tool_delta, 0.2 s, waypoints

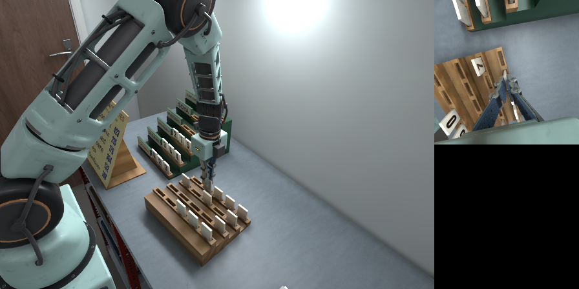R -3 600 630, 0 100 0, 71 0 71, 5. Base. Camera 1511, 3 58 81, 100 -5 0

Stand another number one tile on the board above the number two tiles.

R511505469500500513495 B500500500
